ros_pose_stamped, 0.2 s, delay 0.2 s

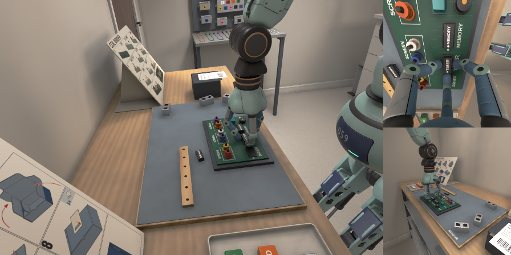R 393 27 44, 0 0 -100, -88 47 0, 26, tips 0 -21 146, 19 11 146, -18 10 146. Base. Camera 545 551 417, -1 -85 -52, -99 7 -9
pose: {position: {x: 0.3933, y: 0.0268, z: 0.0441}, orientation: {x: -0.513, y: 0.858, z: -0.002, w: 0.001}}
gripper: {position: 0.0257}
thumb: {thumb_x: 0.0000, thumb_y: -0.0206, thumb_z: 0.1463}
index: {index_x: 0.0187, index_y: 0.0108, index_z: 0.1462}
middle: {middle_x: -0.0178, middle_y: 0.0101, middle_z: 0.1463}
base: {forward: 0.0000, left: 0.0000, turn_left: 0.000}

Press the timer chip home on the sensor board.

pose: {position: {x: 0.3864, y: 0.0277, z: 0.0578}, orientation: {x: -0.513, y: 0.858, z: -0.002, w: 0.001}}
gripper: {position: 0.0267}
thumb: {thumb_x: 0.0000, thumb_y: -0.0205, thumb_z: 0.1463}
index: {index_x: 0.0188, index_y: 0.0112, index_z: 0.1463}
middle: {middle_x: -0.0186, middle_y: 0.0102, middle_z: 0.1464}
base: {forward: 0.0001, left: 0.0001, turn_left: 0.000}
